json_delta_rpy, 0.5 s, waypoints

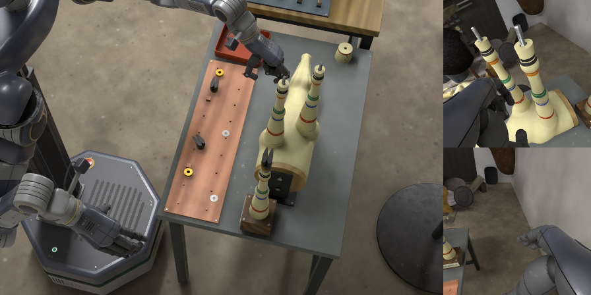R 351 -336 443, 25 43 -87, 87 -50 0, 96, tips 15 -12 123, 21 106 124, 4 106 125, -13 107 122, -28 104 102. L 571 172 367, 2 -28 -96, -100 -3 -2, 26, tips 16 -19 107, 16 -76 107, 6 -44 74, -10 -40 66, -22 -39 59. Base. Camera 685 -826 1847, -11 46 -88, 97 25 1

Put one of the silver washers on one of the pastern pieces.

{"right": {"position": {"x": 0.2, "y": -0.3, "z": -0.2}}, "left": {"position": {"x": -52.7, "y": 10.2, "z": -108.2}, "rotation": {"roll": 5.5, "pitch": 0.0, "yaw": -5.5}, "grip": 0.22, "thumb": {"thumb_x": 0.3, "thumb_y": -1.8, "thumb_z": -0.5}, "index": {"index_x": 1.3, "index_y": 5.2, "index_z": -0.2}, "middle": {"middle_x": 0.0, "middle_y": 0.0, "middle_z": -1.1}, "ring": {"ring_x": 0.0, "ring_y": 0.0, "ring_z": -1.1}, "little": {"little_x": 1.0, "little_y": 0.0, "little_z": 0.0}}, "base": {"forward": 0.0, "left": -0.1, "turn_left": 0.0}}
